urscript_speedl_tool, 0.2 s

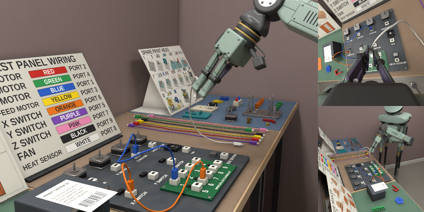R 110 142 839, -58 81 9, 58 34 74, 10. Base. Camera 1199, 0 22 98, 100 0 0

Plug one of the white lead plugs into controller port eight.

speedl(in_tool([-0.253, -0.047, -0.026, 0.02, 0.02, -1.28]), a=5)
rq_move(255)
set_base([0.000, 0.000, 0.00])
